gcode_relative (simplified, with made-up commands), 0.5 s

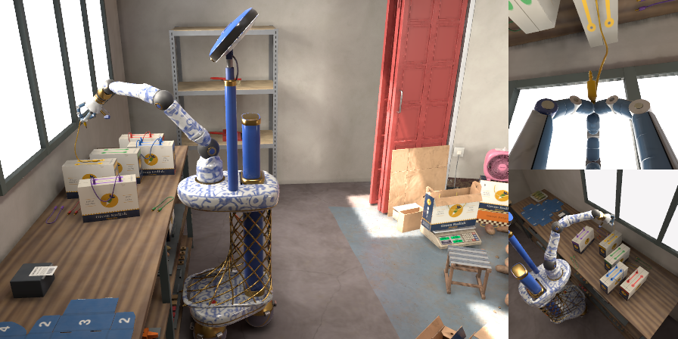R 723 -143 426, 70 -14 -70, 52 77 37, 2, tips 0 -7 133, 7 6 134, -9 5 128. Base. Camera -35 2240 1039, -6 -93 -36, -100 7 -1

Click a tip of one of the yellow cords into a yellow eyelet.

G91 G1 X33.9 Y-31.8 Z-95.5 A1.5 B5.0 C-1.7 S0.0
